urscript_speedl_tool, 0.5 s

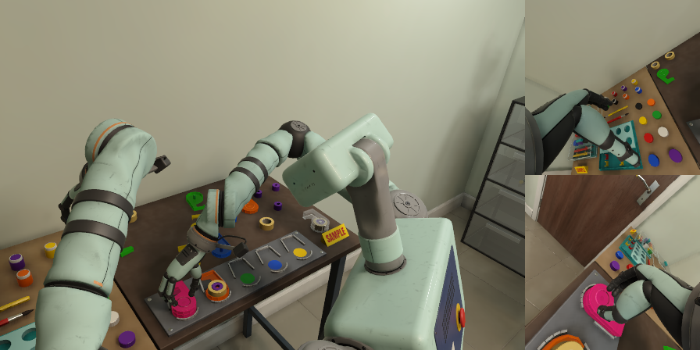R -126 647 625, -1 100 0, -80 -1 -60, 27, tips 13 20 104, 17 59 105, 3 59 105. L -254 434 560, 0 100 0, 88 0 -47, 81, tips 13 10 103, 18 -89 104, 3 -90 105. Base. Camera 689, 3 49 87, 100 -6 0

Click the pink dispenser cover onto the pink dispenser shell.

speedl(in_tool([-0.001, -0.001, 0.006, 0.00, 0.00, 0.00]), a=5) # right
rq_move(240) # right
set_thumb([0.001, 0.029, -0.008]) # right
set_index([-0.001, -0.018, -0.005]) # right
set_middle([0.000, -0.009, -0.002]) # right
speedl(in_tool([0.002, 0.000, 0.000, 0.00, 0.00, 0.00]), a=5) # left
rq_move(0) # left
set_thumb([0.000, 0.000, 0.000]) # left
set_index([0.000, 0.000, 0.000]) # left
set_middle([0.000, 0.000, 0.000]) # left
set_base([0.000, 0.000, 0.000])
